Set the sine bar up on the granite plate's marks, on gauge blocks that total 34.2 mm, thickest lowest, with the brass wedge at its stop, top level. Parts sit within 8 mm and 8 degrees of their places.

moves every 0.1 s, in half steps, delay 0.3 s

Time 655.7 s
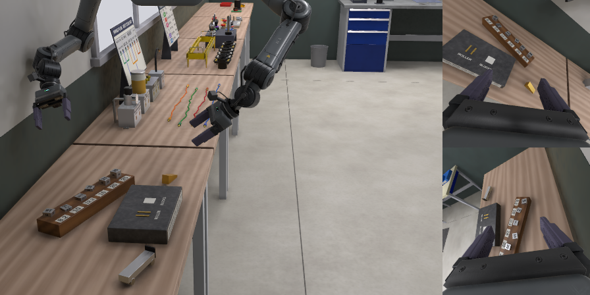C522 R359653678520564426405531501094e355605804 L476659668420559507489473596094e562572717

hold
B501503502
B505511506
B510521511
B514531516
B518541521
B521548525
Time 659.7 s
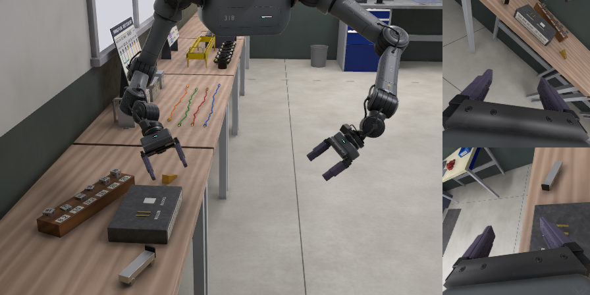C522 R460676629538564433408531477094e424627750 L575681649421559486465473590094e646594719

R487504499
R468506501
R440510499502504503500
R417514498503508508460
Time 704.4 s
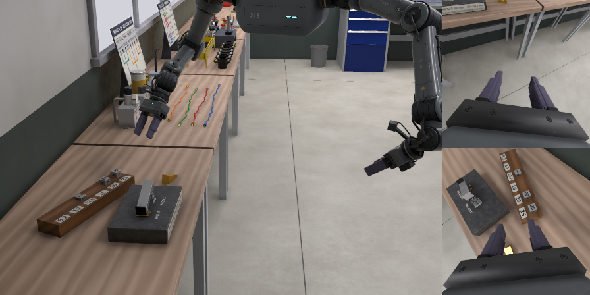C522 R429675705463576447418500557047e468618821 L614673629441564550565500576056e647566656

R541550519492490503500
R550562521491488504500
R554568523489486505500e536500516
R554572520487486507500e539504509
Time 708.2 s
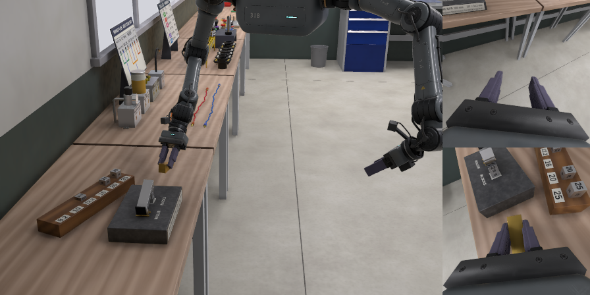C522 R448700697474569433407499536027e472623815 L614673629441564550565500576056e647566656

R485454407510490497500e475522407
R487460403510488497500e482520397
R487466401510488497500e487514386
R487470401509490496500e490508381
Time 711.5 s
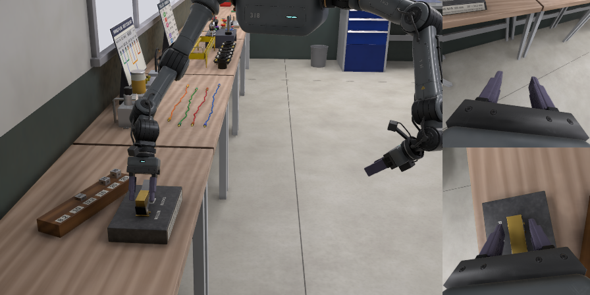C522 R438697622495586450400500509051e457615729 L614673629441564550565500576056e647566656

R503426525
R502418533
R501420536e491514541
R502440530
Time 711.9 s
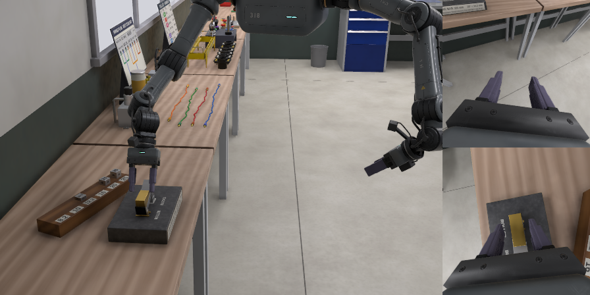C522 R438690624495586450400500509051e454617734 L614673629441564550565500576056e647566656

R504466519
R501486509
hold
hold
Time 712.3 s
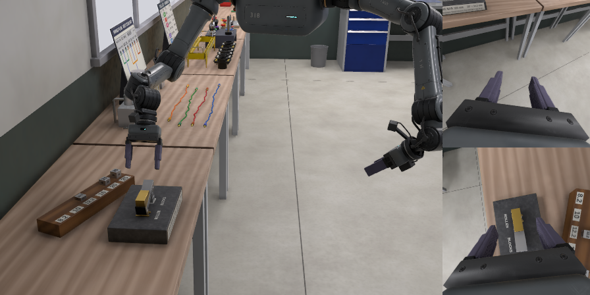C522 R439673631495586450400500509079e451620743 L614673629441564550565500576056e647566656

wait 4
R500498500
hold
hold
hold
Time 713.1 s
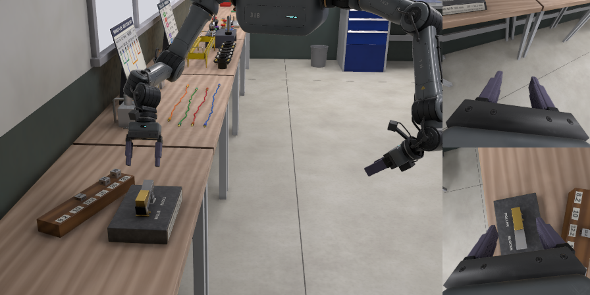C522 R439672632495587450400500509079e451620744 L614673629441564550565500576056e647566656

hold
hold
hold
hold
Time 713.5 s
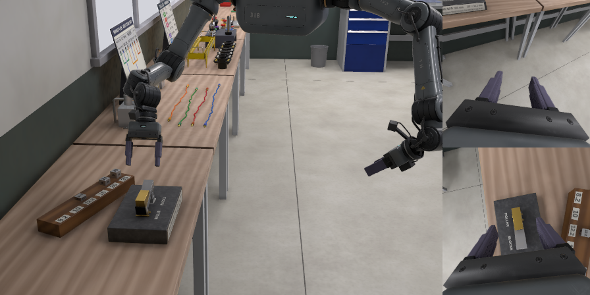C522 R439672632495586450400500509079e451620744 L614673629441564550565500576056e647566656

hold
hold
hold
hold
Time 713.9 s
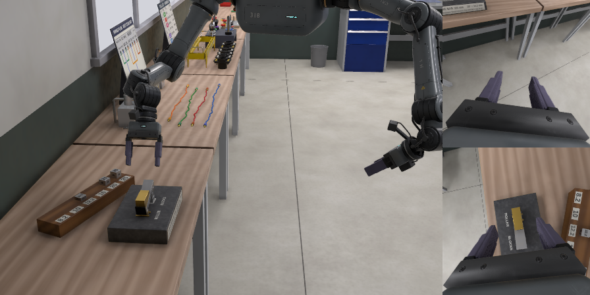C522 R439672632495586450400500509079e451620744 L614673629441564550565500576056e647566656

done
